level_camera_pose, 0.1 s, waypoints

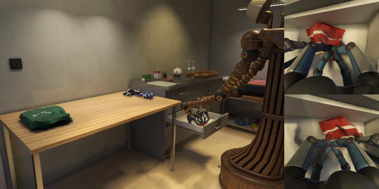R 693 813 2107, 11 80 -60, -99 9 -5, 10, tips 0 -16 174, 12 0 171, 0 13 172, -12 -1 172. L 617 814 2029, 60 79 -9, -2 -10 -100, 5, tips 0 14 174, 17 1 173, 2 -11 172, -13 1 173. Base. Camera 1319, 0 22 98, 100 0 0
R673703777511580440401509495010t500500500i500500500m500500500r500500500 L654703757560579491498490400005t500500500i500500500m500500500r500500500 B500500500

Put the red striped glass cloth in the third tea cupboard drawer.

R672703778510580441401509495000t500519486i473500480m500472478r529501478 L653704759559580493499492400000t500478485i469499477m499530477r532499476
